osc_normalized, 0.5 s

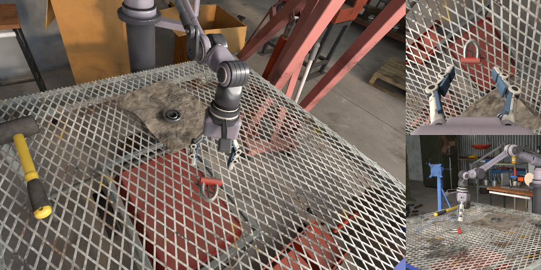R 576 378 87, 14 1 -99, 9 -100 0, 80. Camera 945 345 553, -70 -1 -72, -14 98 13

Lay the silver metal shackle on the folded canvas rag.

[0.035, 0.022, -0.002, 0.003, -0.006, -0.009, -0.52]
